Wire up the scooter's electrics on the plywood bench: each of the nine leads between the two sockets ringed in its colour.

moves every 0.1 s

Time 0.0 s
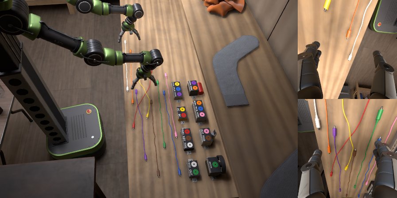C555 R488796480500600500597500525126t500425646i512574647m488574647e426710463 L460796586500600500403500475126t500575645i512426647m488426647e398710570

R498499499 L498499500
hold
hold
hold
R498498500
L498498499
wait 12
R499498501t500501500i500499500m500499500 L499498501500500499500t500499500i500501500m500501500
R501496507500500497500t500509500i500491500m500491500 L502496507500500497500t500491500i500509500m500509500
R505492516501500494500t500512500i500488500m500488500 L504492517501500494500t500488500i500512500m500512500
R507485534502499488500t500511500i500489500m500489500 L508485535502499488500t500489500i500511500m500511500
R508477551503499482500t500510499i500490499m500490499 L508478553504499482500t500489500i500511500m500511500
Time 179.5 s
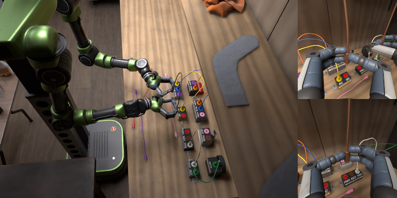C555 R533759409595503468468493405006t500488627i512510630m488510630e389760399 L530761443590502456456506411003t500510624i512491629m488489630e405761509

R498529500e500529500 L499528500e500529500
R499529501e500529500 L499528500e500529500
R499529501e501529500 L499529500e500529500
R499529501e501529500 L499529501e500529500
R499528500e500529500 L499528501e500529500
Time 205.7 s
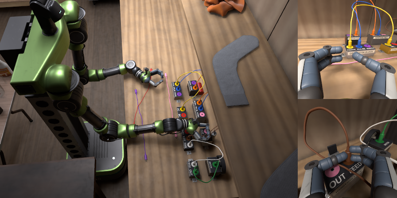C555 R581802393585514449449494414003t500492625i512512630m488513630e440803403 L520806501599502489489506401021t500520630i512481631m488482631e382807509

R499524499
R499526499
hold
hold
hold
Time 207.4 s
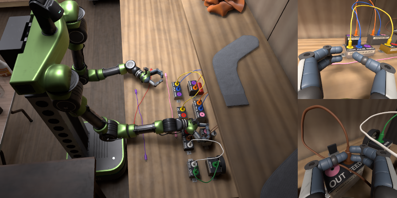C555 R581802393585513449449494414004t500492625i512512630m488513630e440803403 L520806501599502489489506401021t500520630i512481631m488482631e382807509

R500509500500499501500
R499504500500499500500
R499500500500499499500t500520484m500478486
R499499500t500514490i500485491m500484491
Rt500501500i500497497m500496497
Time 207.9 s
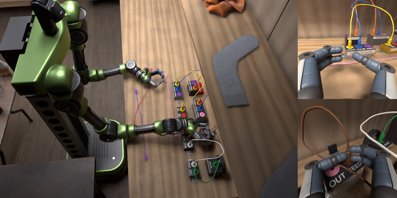C555 R581802393586513450450494413004t500492625i512512630m488513630e439804403 L521806500599502489489506401021t500520630i512481631m488482631e382808509

R499500500500500499500t500490504i500506500m500504500
R500500500t500488505i500507501m500506501
Rt500487505i500507501m500506501
Rt500494503i500504501m500505501
Rt500499500i500501500
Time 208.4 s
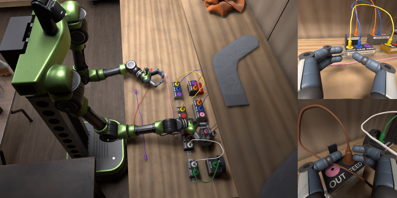C555 R581802393586513450450494413024t500479630i512519631m488520631e439804403 L521806500599502489489506401021t500520630i512481631m488482631e382807509

Rm500502500
R498499500m500501500
R498498500t500501500
R497495501m500499500
R495493502
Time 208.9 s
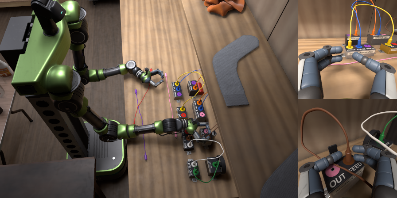C555 R581802393586513450450494413023t500480630i512519631m488521631e438804403 L520806500599502489489506401021t500520630i512481631m488482631e382807509

R493493504m500498500
R490494506500500501500
R485495512501500502500
R479494518501500503500
R471492526m500499499
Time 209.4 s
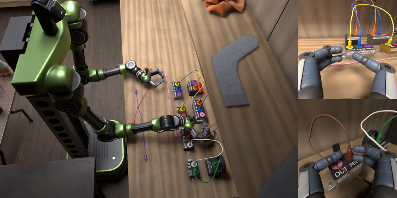C555 R576799397585515450451494413021t500480630i512519631m488519631e435805403 L521806500599502489489506401021t500520630i512481631m488482631e382807509

R464491532500500502500
R457490537
R452489539500500501500
R449487539500498503500
R448486537499494506500m500501501
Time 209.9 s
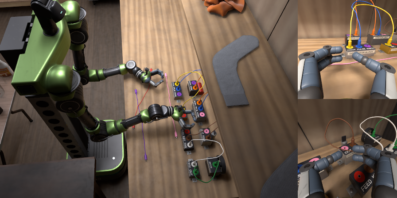C555 R559795412586517451452493413021t500480630i512519631m488518630e423807405 L520806500599502489489506401021t500520630i512481631m488482631e382807509

R450484533498487510500
R452484531498480512500
R456484528499474510500
R460485527499470506500
R463486524501468500500
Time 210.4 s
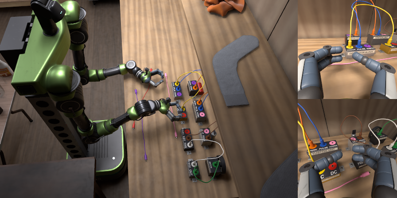C555 R542790424593528476479486403021t500480630i512519631m488519631e411809402 L520806500599502489489506401021t500520630i512481631m488482631e382807509

R466487523502468495500
R468487521504469491500
R470488519505471487500
R473489517506474485500
R475491515507477483500
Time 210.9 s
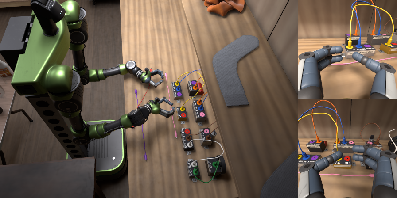C555 R530786433598516516517491402021t500480630i512519631m488519631e400808401 L520806500599502489489506401021t500520630i512481631m488482631e382807509

R481492512506483485500
R486495508505488488500
R492496505
R495498502502496496500
hold
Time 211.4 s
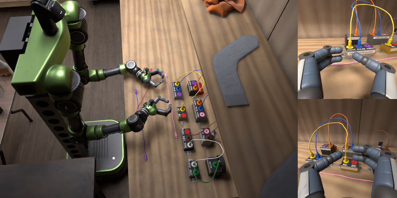C555 R526784436596502529529493405021t500480630i512519631m488519631e396808401 L520806500599502489489506401021t500520630i512481631m488482631e382807509

hold
hold
hold
B500499500
B500490500
B500475500
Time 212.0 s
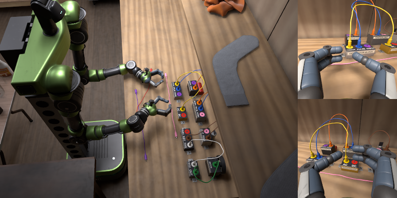C555 R526784436595502530530493405021t500480630i512519631m488519631e396808400 L521806500599502489489506401021t500520630i512481631m488482631e382807507

B500460500
B501454500
B501457500
B500470500
B500487500
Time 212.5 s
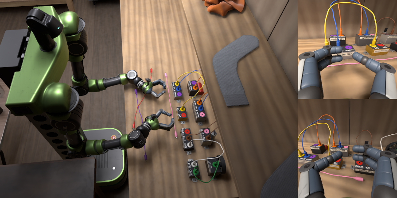C555 R529785413595502530530494405021t500480630i512519631m488519631e398808379 L523806477599503489489507401021t500520630i512481631m488482631e384807487

hold
hold
hold
hold
hold
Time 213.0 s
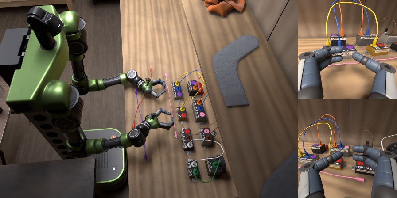C555 R528784415595502530530493405021t500480630i512519631m488519631e398808380 L523806479599502489489506401021t500520630i512481631m488482631e384807487

hold
hold
hold
hold
hold
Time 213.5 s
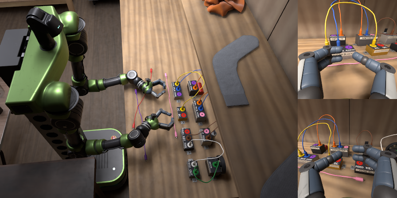C555 R528784415595502530530493405021t500480630i512519631m488519631e398808379 L523806478599502489489506401021t500520630i512481631m488482631e384807487

hold
R499498500 L499498500
R499494500e500495500 L499494500e500495500
R499488500e500489500 L499488500e500489500
R499482500e500482500 L499482500e500482500
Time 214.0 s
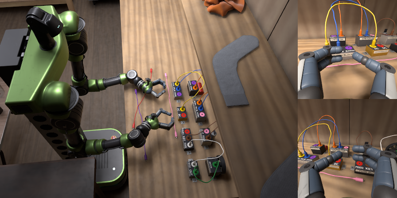C555 R528783414595502530530493405021t500480630i512519631m488519631e398807379 L523805478599502489489506401021t500520630i512481631m488482631e384806487

R499476500e500477500 L499476500e500477500
R499470500e501474500 L499470500e500474500
R499466500e502472500 L499466500e500472500
R499466500e502471500 L499465500e500471500
R498467500e500471500 L499467500e500471500
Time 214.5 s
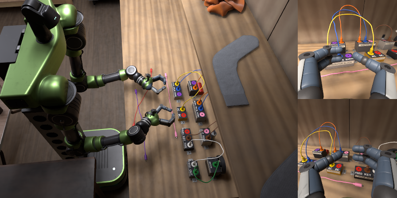C555 R528772414595502530530493405021t500480630i512519631m488519631e399797379 L523794478599502489489506401021t500520630i512481631m488482631e385797487

R498469500e500471500 L499469500e500471500
R498471500e499471500 L499471500e500471500
R499471500e500471500 L499471500e500471500
R499470500e500471500 L499470500e500471500
R499471499e500471500 L499471500e500471500
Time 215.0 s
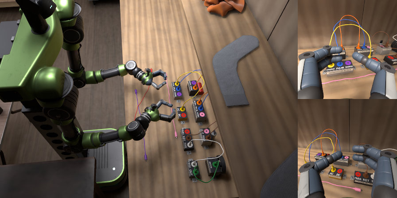C555 R528760415595502530530493405021t500480630i512519631m488519631e399786379 L523782478599502489489506401021t500520630i512481631m488482631e385785487

R499470499e500471500 L499470499e500471500
R499471500e500471500 L499471499e500471500
R499471500e500471500 L499471499e500471500
R499470500e500471500 L498470500e500471500
R498470500e500471500 L498470500e500471500
